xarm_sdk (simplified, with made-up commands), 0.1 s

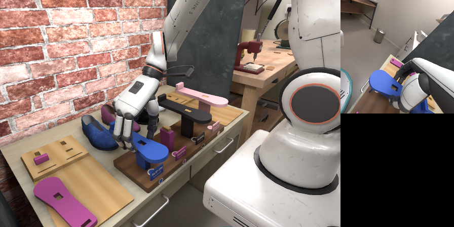R 439 144 125, 0 -1 -100, 1 100 -1, 50, tips 21 31 176, 33 103 178, 9 101 178, -14 61 79, -31 59 72. Base. Camera 28 453 495, 60 -64 -48, -73 -68 0
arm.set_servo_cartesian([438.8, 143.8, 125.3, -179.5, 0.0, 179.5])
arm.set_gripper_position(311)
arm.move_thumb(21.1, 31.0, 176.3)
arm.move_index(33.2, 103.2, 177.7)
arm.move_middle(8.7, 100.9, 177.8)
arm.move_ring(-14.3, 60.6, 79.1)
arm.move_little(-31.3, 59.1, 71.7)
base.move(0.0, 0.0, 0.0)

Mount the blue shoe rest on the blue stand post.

arm.set_servo_cartesian([438.9, 143.6, 120.6, -179.4, 0.2, 179.6])
arm.set_gripper_position(217)
arm.move_thumb(23.3, 59.0, 169.2)
arm.move_index(32.5, 88.9, 174.8)
arm.move_middle(8.1, 87.7, 172.8)
arm.move_ring(-14.8, 60.3, 79.4)
arm.move_little(-30.8, 59.0, 71.7)
base.move(-0.1, -0.1, 0.0)
